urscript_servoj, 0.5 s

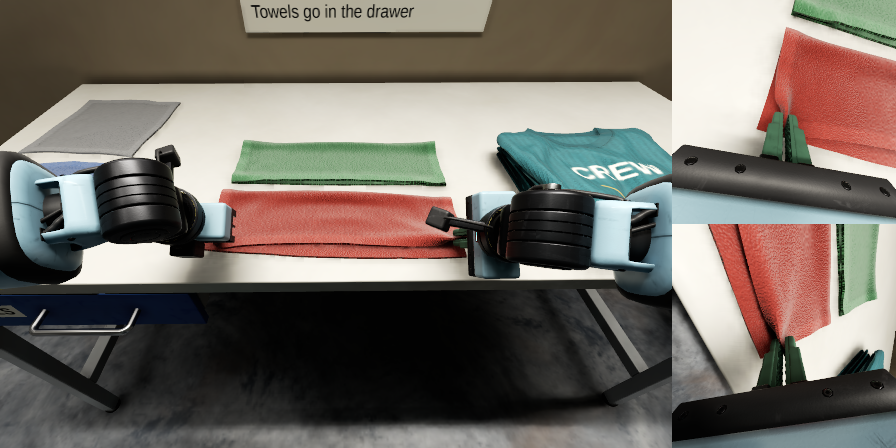R joints 122 50 -100 122 44 -71 -9, 569 -206 828, 64 1 -77, 77 1 64, 5. L joints 116 47 -90 116 52 -77 74, 575 199 828, 55 0 -84, 0 -100 0, 5. Torso joints 316. Base. Head 0 46. Camera 223 0 1217, 70 0 -72, 0 -100 0
servoj([2.1288, 0.8756, -1.7481, 2.1244, 0.7653, -1.2376, -0.1513]) # right
rq_move(242) # right
servoj([2.0294, 0.8219, -1.5742, 2.0318, 0.9053, -1.3413, 1.2949]) # left
rq_move(242) # left
set_torso([0.316])
set_base([0.000, 0.000, 0.0000])
set_head([0.0000, 0.8012])

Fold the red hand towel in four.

servoj([2.1237, 0.8808, -1.7486, 2.1401, 0.7610, -1.2457, -0.1438]) # right
rq_move(239) # right
servoj([2.0227, 0.8267, -1.5759, 2.0465, 0.8971, -1.3450, 1.3040]) # left
rq_move(239) # left
set_base([0.000, 0.000, -0.0001])
